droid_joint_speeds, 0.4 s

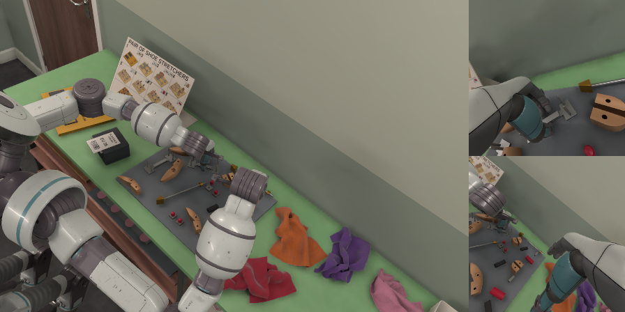R joints 1 71 79 111 87 -98 3, 467 -671 257, 0 0 -100, 100 0 0, 119, tips 21 -14 152, 30 130 154, 6 130 155. L joints 127 -16 -94 74 -122 96 -75, 701 -388 28, -2 -1 -100, -96 -27 2, 24, tips 21 -36 153, 33 -80 154, 9 -81 154. Torso joints 283. Base. Camera -287 -864 1303, 64 23 -74, 46 -88 13

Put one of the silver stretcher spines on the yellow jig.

[0.00, 0.00, -0.01, -0.01, 0.00, 0.01, 0.00, 0.00, 0.000, 0.000, 0.000, 0.000, 0.000, 0.000, 0.000, 0.000, 0.000, -0.01, -0.01, -0.02, -0.02, -0.01, -0.01, 0.00, 0.81, 0.001, -0.007, 0.000, 0.000, 0.005, 0.000, 0.000, 0.006, 0.000, -0.001, 0.000, 0.000, 0.000]
